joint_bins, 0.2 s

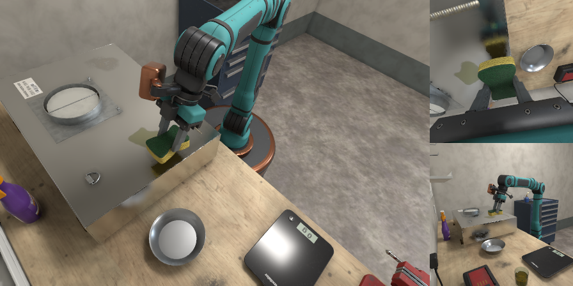R joints 26 -5 91 -7 73 19, 602 -298 1108, 27 -26 -93, 71 71 0, 45. Camera 973 -239 1583, -62 9 -78, -1 99 12

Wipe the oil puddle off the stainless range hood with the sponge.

130 127 132 128 125 127 97
